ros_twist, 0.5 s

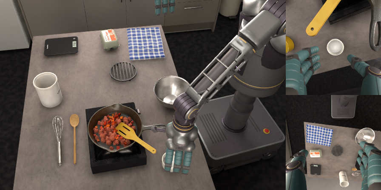R 620 -223 454, 0 0 -100, 0 100 0, 202, tips 0 -119 232, 37 116 235, 0 116 235, -37 116 235. L 751 514 123, 0 0 -100, -43 -90 0, 112, tips 0 72 232, 37 -69 235, 0 -69 235, -37 -69 235. Camera 1090 1095 1296, -19 -62 -76, -96 28 1

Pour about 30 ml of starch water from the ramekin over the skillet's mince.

right_twist: {linear: {x: 0.000, y: 0.000, z: 0.000}, angular: {x: 0.00, y: 0.00, z: 0.00}}
right_gripper: {position: 0.202}
right_thumb: {thumb_x: 0.000, thumb_y: 0.000, thumb_z: 0.000}
right_index: {index_x: 0.000, index_y: 0.000, index_z: 0.000}
right_middle: {middle_x: 0.000, middle_y: 0.000, middle_z: 0.000}
right_ring: {ring_x: 0.000, ring_y: 0.000, ring_z: 0.000}
left_twist: {linear: {x: 0.021, y: -0.020, z: -0.039}, angular: {x: 0.00, y: 0.00, z: 0.02}}
left_gripper: {position: 0.113}
left_thumb: {thumb_x: 0.000, thumb_y: 0.000, thumb_z: 0.000}
left_index: {index_x: 0.000, index_y: 0.000, index_z: 0.000}
left_middle: {middle_x: 0.000, middle_y: 0.000, middle_z: 0.000}
left_ring: {ring_x: 0.000, ring_y: 0.000, ring_z: 0.000}
